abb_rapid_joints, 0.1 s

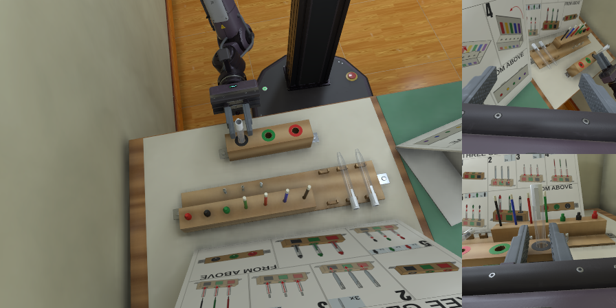R joints -5 30 -63 53 78 23 -113, 410 -300 817, 99 4 12, 4 -100 0, 26. L joints -39 57 11 128 -33 0 -116, 402 181 999, 55 -66 -51, -59 -74 33, 110. Torso joints 830. Base. Camera 740 -288 1426, -41 -6 -91, 9 99 -11
T_ROB_R: MoveAbsJ [-5.1,29.9,-62.7,53.1,78.1,23.4,-112.8], vmax, fine, tool0;
T_ROB_R: g_MoveTo 26.0;
T_ROB_L: MoveAbsJ [-38.6,56.8,10.6,128.2,-32.6,0.5,-116.1], vmax, fine, tool0;
T_ROB_L: g_MoveTo 110.0;
Set_torso [829.8];
Set_base [0.0,0.0,0.0];

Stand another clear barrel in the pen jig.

T_ROB_R: MoveAbsJ [-11.0,36.8,-60.3,67.3,71.9,20.4,-120.1], vmax, fine, tool0;
Set_base [0.2,0.1,0.0];
